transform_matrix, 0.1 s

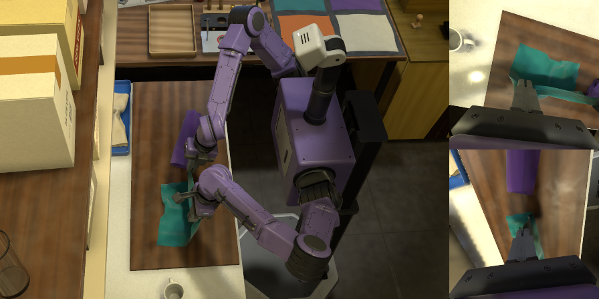R 418 27 120, 28 0 -96, -96 2 -28, 2. L 425 204 119, 28 -1 -96, 4 -100 3, 3. Base. Camera 494 979 1540, -11 -58 -81, -99 10 6
right matrix: -0.022 -0.959 0.284 0.418 -1.000 0.022 -0.003 0.027 -0.003 -0.284 -0.959 0.120; gripper: 0.002
left matrix: 0.960 0.041 0.278 0.425 0.046 -0.999 -0.013 0.204 0.277 0.025 -0.961 0.119; gripper: 0.003
base: 0.000 0.000 0.000

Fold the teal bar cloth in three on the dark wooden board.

right matrix: -0.022 -0.985 0.172 0.390 -1.000 0.022 -0.004 0.027 0.000 -0.172 -0.985 0.091; gripper: 0.004
left matrix: 0.984 0.034 0.176 0.397 0.036 -0.999 -0.008 0.204 0.175 0.014 -0.984 0.090; gripper: 0.004
